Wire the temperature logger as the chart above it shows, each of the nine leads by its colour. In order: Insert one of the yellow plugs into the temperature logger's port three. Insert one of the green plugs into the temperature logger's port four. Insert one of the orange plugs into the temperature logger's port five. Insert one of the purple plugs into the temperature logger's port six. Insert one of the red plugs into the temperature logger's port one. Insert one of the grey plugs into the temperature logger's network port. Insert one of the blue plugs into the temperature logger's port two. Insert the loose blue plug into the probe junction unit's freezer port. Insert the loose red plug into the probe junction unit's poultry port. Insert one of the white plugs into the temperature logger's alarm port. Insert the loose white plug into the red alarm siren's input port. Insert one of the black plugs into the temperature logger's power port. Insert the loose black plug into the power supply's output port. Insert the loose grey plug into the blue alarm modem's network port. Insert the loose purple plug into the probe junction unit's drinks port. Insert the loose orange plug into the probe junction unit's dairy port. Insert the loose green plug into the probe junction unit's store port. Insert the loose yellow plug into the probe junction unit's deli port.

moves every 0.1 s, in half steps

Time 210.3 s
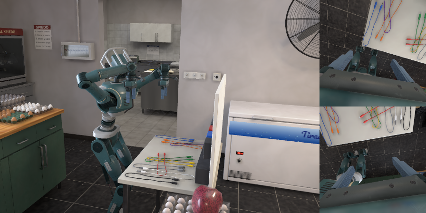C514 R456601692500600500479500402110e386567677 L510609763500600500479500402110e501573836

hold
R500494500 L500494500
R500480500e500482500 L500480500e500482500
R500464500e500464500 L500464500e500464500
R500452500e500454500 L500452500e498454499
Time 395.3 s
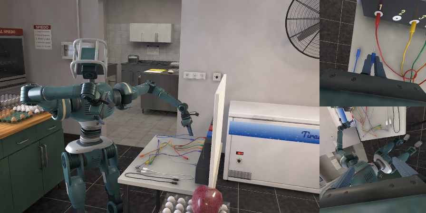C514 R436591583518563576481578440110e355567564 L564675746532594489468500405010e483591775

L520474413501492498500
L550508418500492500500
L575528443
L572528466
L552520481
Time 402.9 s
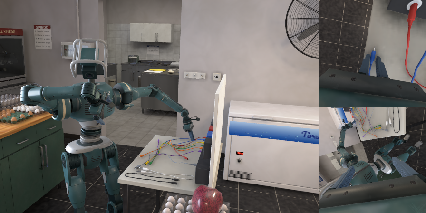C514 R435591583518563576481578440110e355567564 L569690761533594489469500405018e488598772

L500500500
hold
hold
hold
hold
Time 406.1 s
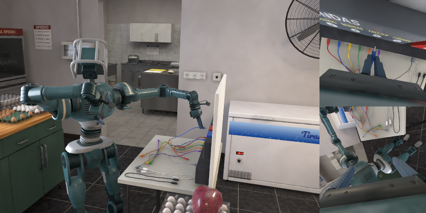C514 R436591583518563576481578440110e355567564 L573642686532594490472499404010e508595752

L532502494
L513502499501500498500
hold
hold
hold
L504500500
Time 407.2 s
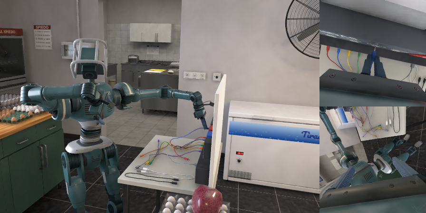C514 R436591583518563576481578440110e355567564 L579643685534594490472500404010e511597748

L511500498
L514500497
L515500495
L518500495498500496500
L518498495499500494500
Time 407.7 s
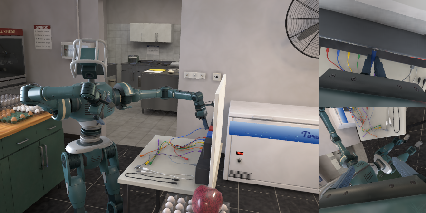C514 R435591584518563576481578440110e355567564 L581643685533594490472500404010e512597746

L522498495497500493500
L525498495
L529498492497500491500
L531498492
L528498494497498491500
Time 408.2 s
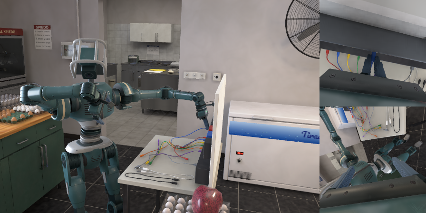C514 R435591584518563576481578440110e355567564 L582643684534593490472500404010e513598745

L522498495
L517498496497500493500
L511498498499500497500
L506498499498500499500
L503498499498500499500
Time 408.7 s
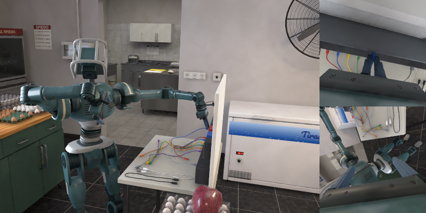C514 R436591583518563576481578440110e355567564 L582643684534593490472500404010e513598745

L503498499500500500500
hold
hold
L503498499498500499512
hold
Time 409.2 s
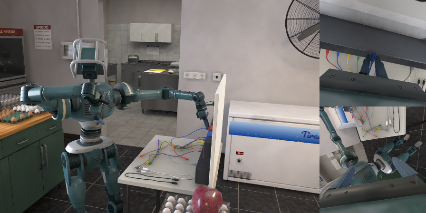C514 R436591583518563576481578440110e355567564 L583642684534594490472500404020e513598745

hold
hold
hold
hold
L483488504
L463474509
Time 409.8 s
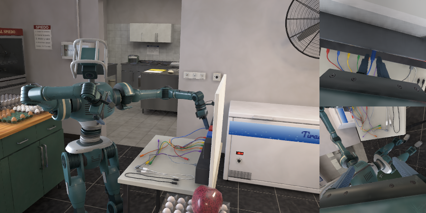C514 R436591583518563576481578440110e355567564 L582642685534593490472500404022e512597746

L432468521500506500500
L404474527500512500500
L386488526502518501500
L384504514501520503500e447486561
L409530472501522503500e478500524
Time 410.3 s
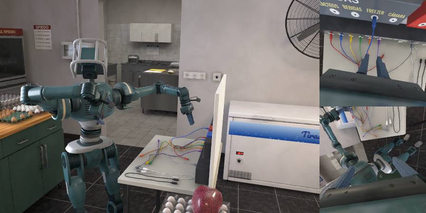C514 R436591583518563576481578440110e355567564 L554637690533593486460500408022e500592762

L441554429499524502500
L468576413501526503500
L481590419501526503500
L490604449501524503500
L495616475500520500500
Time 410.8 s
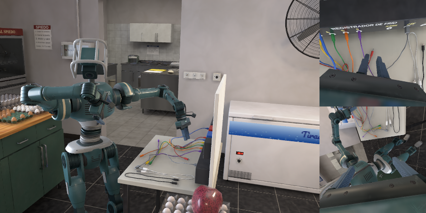C514 R436591583518563576481578440110e355567564 L547660671527594480440500420022e507595754

L498620492500516500500
L498614499500512500500
L501588503
L501558503500502500500
L502528501
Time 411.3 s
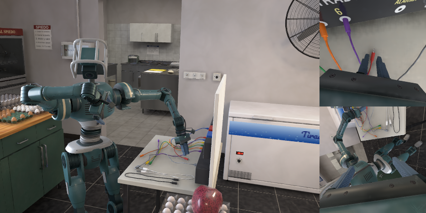C514 R436591583518563576481578440110e355567564 L547684671526594478435500424022e511600748

L500512500
hold
L500500500
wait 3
L500500500
L500504500
L497510501498498499500
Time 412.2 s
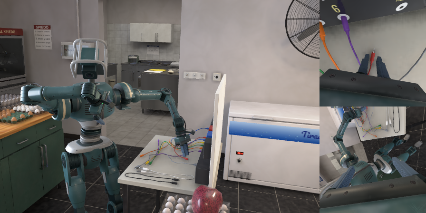C514 R436591583518563576481578440110e355567564 L547685671526594478435500424022e511601748

L497512501
L497512501500498500500
L500512500
L500512500
L500512500
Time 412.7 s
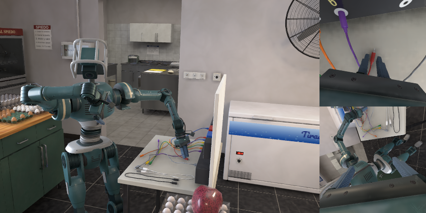C514 R436591583518563576481578440110e355567564 L547688671526594478436500423022e512602747

L498512499
L500512500
L500510500
L500512500
L500512500
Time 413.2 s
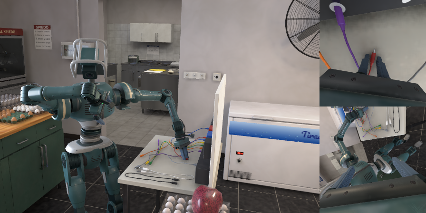C514 R436591583518563576481578440110e355567564 L547690671527594478436500423022e512603746

L500500500
hold
hold
hold
hold
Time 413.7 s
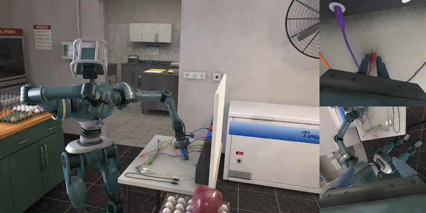C514 R436591583518563576481578440110e355567564 L547690671526594478436500423022e512603746

hold
L500500500500500500478
hold
hold
hold
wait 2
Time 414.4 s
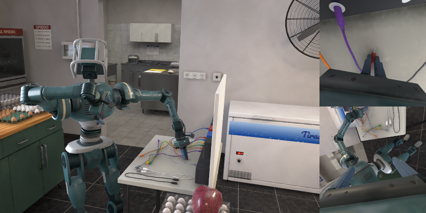C514 R436591583518563576481578440110e355567564 L547690671526594478436500423010e512603746

L500478500
L500450500
L499414502500498500500
L493390503500496500500
L476384515499494502500
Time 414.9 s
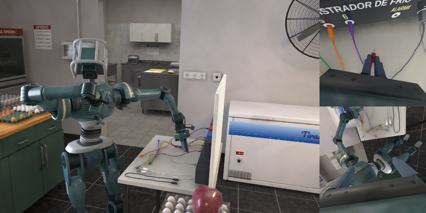C514 R436591583518563576481578440110e355567564 L546674671527594478437500422010e509598751

L458390532499492502500
L440414549500492500500
L429436562500490500500
L431450570502490501500e427464562
L444458576502490501500e416470565
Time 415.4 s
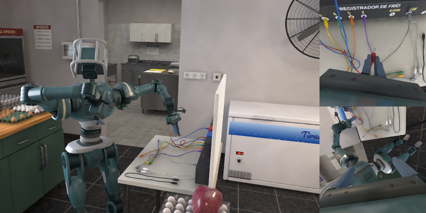C514 R436591583518563576481578440110e355567564 L531652685529594480444500417010e494587767

L466462590499488502500
L483464608499488502500
L483466630499488502500
L477470640500488500500e341478543
L477476625500488500500e360492526
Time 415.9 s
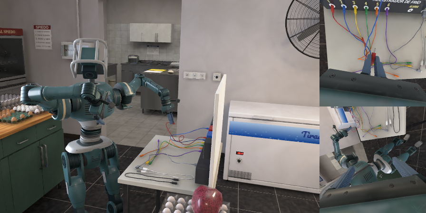C514 R436591583518563576481578440110e355567564 L525643711530594483452499412010e460579782

L490480605502488501500e401496510
L525484580502488501500e463500502
L561488556502488501500e522502500
L595494537502488501500e567502496
L615496524503488499500e593504488
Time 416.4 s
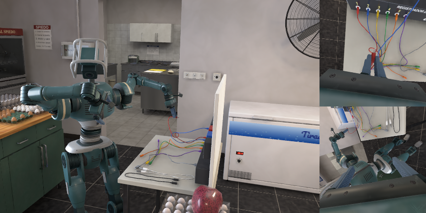C514 R436591583518563576481578440110e355567564 L535639735531594487462499407010e454579783

L626498515501488498500
L630500505501490498500
L630508493501492498500
L630516479501492498500
L627518470501494498500
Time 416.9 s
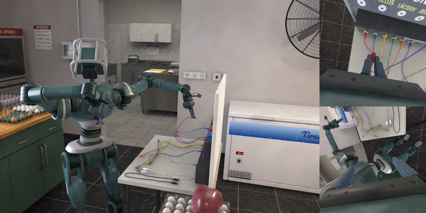C514 R436591583518563576481578440110e355567564 L568640735532594489471499404010e483583774

L616516468501496498500
L591512473
L563506479
L533502490
L512500496
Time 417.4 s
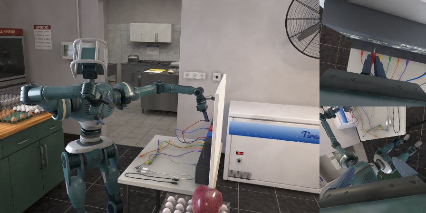C514 R436591583518563576481578440110e355567564 L589643729532594490472500404010e501590761

hold
hold
hold
L503500499
L506500499
L509498497
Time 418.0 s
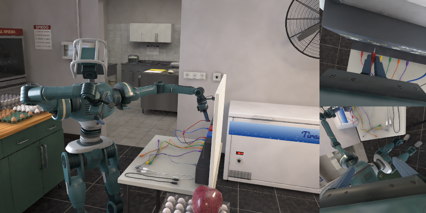C514 R436591583518563576481578440110e355567564 L590643729533594490472500404010e501591761

L510498495
L510498495
L511500498
L511500498
L510500495
